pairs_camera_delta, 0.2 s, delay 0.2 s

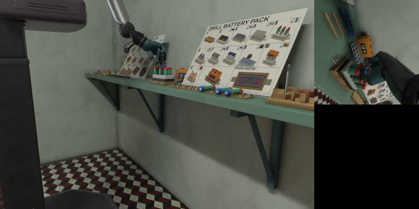R 24 -192 1065, 44 85 -30, 75 -16 64, 6, tips 17 31 124, 16 60 125, 6 44 64, -10 43 57, -22 41 52. Base. Camera 907, 0 -98 -19

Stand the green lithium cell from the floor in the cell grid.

position x=+0 y=+8 z=+2 rotation rx=+0.0 ry=+0.0 rz=+0.0 grip=+5 thumb thumb_x=+0 thumb_y=-4 thumb_z=+0 index index_x=+0 index_y=+4 index_z=+0 middle middle_x=+0 middle_y=+1 middle_z=+0 ring ring_x=+0 ring_y=+0 ring_z=+0 little little_x=+0 little_y=+0 little_z=+0 | base forward=+0 left=+0 turn_left=+0.0
